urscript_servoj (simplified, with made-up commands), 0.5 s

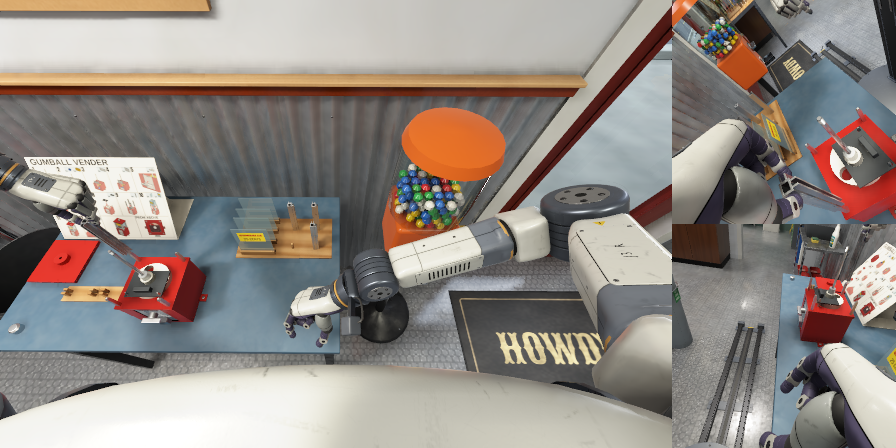R joints 65 28 -113 118 61 -27 30, 242 63 259, -44 14 -89, 28 96 2, 28, tips 15 17 125, 15 76 126, 7 43 74, -10 40 66, -21 39 60. L joints 56 59 -44 35 101 -104 -118, 481 580 342, 0 0 -100, 1 100 0, 7, tips 15 -31 124, 15 -61 125, 7 -45 63, -10 -43 56, -22 -42 51. Torso joints 946. Base. Head 0 56. Camera 121 0 865, 56 0 -83, 0 -100 0
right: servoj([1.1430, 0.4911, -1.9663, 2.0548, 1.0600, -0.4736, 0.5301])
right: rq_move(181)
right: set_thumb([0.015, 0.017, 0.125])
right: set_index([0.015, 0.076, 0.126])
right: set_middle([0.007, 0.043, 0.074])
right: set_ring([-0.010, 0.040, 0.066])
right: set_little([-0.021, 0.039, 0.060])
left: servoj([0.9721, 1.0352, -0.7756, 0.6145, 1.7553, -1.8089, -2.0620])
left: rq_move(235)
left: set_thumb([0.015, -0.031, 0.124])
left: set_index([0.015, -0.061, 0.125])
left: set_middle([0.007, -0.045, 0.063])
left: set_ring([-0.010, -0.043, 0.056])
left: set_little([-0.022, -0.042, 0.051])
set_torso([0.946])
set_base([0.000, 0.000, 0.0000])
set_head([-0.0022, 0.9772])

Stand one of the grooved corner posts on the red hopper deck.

right: set_little([-0.021, 0.039, 0.059])
left: servoj([0.9799, 1.0103, -0.7867, 0.5685, 1.7305, -1.8076, -2.1138])
left: rq_move(255)
left: set_thumb([0.017, -0.046, 0.120])
left: set_index([0.018, -0.047, 0.120])
left: set_ring([-0.011, -0.043, 0.055])
set_base([0.000, 0.000, -0.0002])
set_head([-0.0035, 0.9771])
